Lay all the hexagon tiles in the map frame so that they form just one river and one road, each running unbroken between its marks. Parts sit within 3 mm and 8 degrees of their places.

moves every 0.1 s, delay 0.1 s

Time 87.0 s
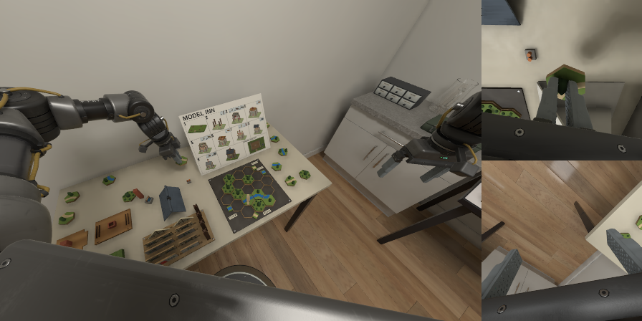C550 R622602316500600500401500516110e640507262 L431642368517598505476499597012e382551321 E509550

L505436493499506500500
L507437492499506500500e500460493
L507438491499506500500e504452492
L509439489500507500500e507449490
L512441487500507500500e509450488
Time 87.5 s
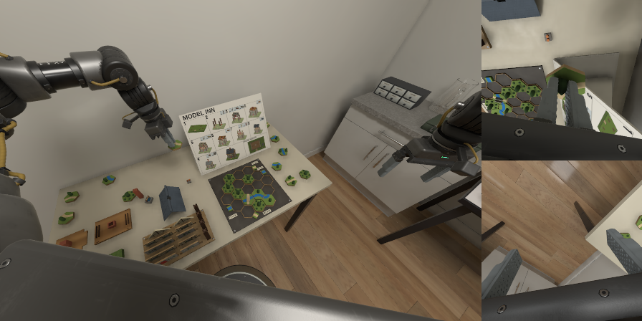C550 R622602316500600500401500516110e640506262 L434612364517598503486500599012e381532317 E509550

L520448482500507500500e510459490
L529460476499506500500e512470495
L540478471499506500500e515482502
L548492469499506500500
L553503469499507500500
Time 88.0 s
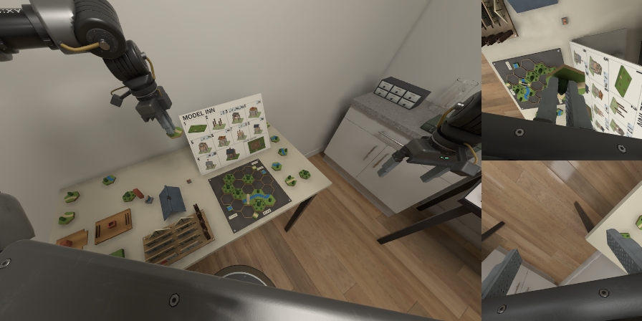C550 R622602316500600500401500516110e640507262 L444590355517598501497500600012e386515314 E509550

L554509469499507500500
L553517470500506499500
L551524471500506499500e534506521
L547532472500506499500e536514523
L544536474500507500500e538520525
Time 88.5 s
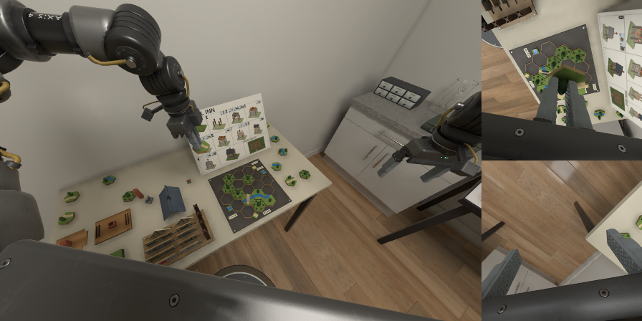C550 R622602316500600500401500516110e640507262 L469595340517599499507500600012e400514322 E509550

L540541475500507499500e539525523
L538544476500507499500e540527522
L536547476500506499500
L533547477500506500500
L531549478500506500500
